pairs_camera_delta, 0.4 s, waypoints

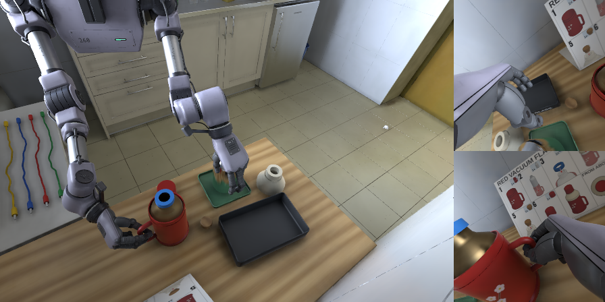R -229 239 694, 87 21 45, 16 74 -65, 0, tips 15 45 122, 21 52 125, 5 47 124, -12 43 56, -28 40 51. L -4 82 692, -7 67 74, -58 -64 51, 66, tips 15 -6 124, 24 -88 125, 5 -88 125, -11 -41 66, -27 -38 60. Base. Camera 776, 7 -67 -74

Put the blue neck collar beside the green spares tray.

R: position x=-1 y=+0 z=+0 thumb thumb_x=+3 thumb_y=+21 thumb_z=-10 index index_x=-1 index_y=-13 index_z=-6 middle middle_x=+0 middle_y=-10 middle_z=-6 ring ring_x=+0 ring_y=+0 ring_z=+0 little little_x=+0 little_y=+0 little_z=+0 | L: position x=-145 y=+22 z=-62 rotation rx=-1.3 ry=+8.1 rz=+9.5 grip=-1 thumb thumb_x=+0 thumb_y=+0 thumb_z=+0 index index_x=+0 index_y=-1 index_z=+0 middle middle_x=+0 middle_y=+0 middle_z=+0 ring ring_x=+0 ring_y=+0 ring_z=+0 little little_x=+0 little_y=+0 little_z=+0
